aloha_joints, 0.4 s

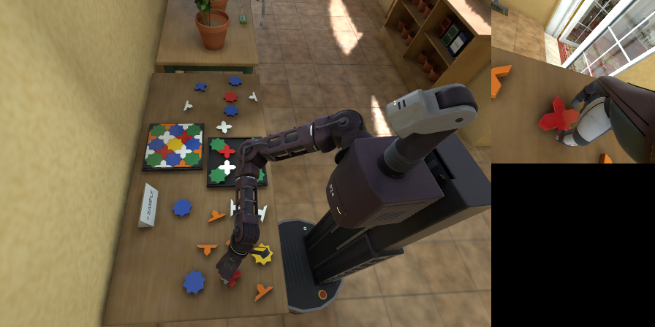R joints 54 17 -90 99 30 -57 44, 427 109 35, 0 0 -100, 68 74 0, 29, tips 12 10 105, 12 68 105, 5 37 62, -8 34 55, -18 33 50. Torso joints 738. Base. Camera 455 254 979, -12 -52 -85, -99 14 6
[0.941, 0.298, -1.562, 1.724, 0.518, -0.988, 0.768, 0.36, 0.012, 0.010, 0.105, 0.012, 0.068, 0.105, 0.005, 0.037, 0.062, -0.008, 0.034, 0.055, -0.018, 0.033, 0.050, 0.738, 0.000, 0.000, 0.000]

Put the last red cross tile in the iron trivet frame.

[0.936, 0.291, -1.562, 1.716, 0.509, -0.985, 0.769, 0.37, 0.012, 0.010, 0.105, 0.012, 0.067, 0.105, 0.005, 0.036, 0.062, -0.008, 0.034, 0.055, -0.017, 0.033, 0.050, 0.738, 0.000, 0.000, 0.000]
